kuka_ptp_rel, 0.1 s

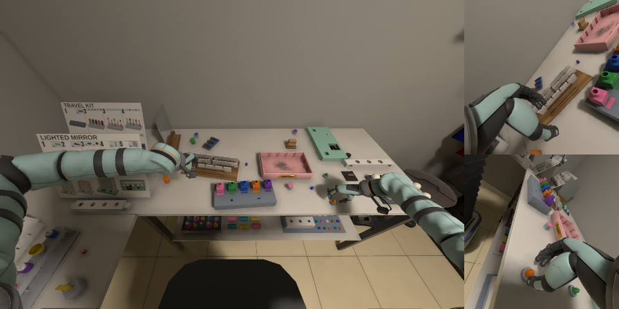R joints 15 60 -21 67 123 -72 -60, 412 -457 39, -1 1 -100, 53 85 0, 28, tips 13 19 105, 20 59 105, 6 59 105. L joints 64 61 -76 119 59 -75 96, 461 157 183, 1 0 -100, -98 18 -1, 43, tips 13 -11 105, 20 -67 106, 6 -67 105. Torso joints 342. Base. Head 0 45. Camera 94 -1 672, 68 0 -74, 0 -100 0

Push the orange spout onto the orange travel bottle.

R: PTP_REL {A1 0.22, A2 -0.72, A3 -0.04, A4 -1.14, A5 -0.18, A6 0.00, A7 -0.86}
R: GRIP(28.2)
L: PTP_REL {A1 -0.03, A2 0.10, A3 -0.03, A4 0.07, A5 -0.03, A6 0.22, A7 -0.30}
L: GRIP(43.9)
